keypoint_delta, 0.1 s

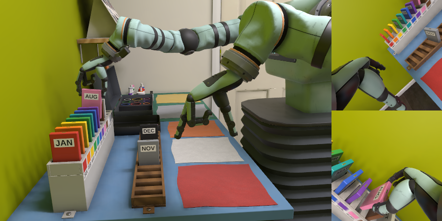R -218 140 776, -11 99 0, -99 -11 -4, 34, tips 12 7 104, 13 69 105, 5 38 52. L 66 162 463, 0 100 0, 100 0 5, 61, tips 13 11 103, 13 -89 104, 5 -37 62. Base. Camera 345, -1 25 97, 100 3 0

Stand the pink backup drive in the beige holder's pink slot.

R500506500486498499516501501t501521497i502479496m500500500 L500500500t500500500i500500500m500500500
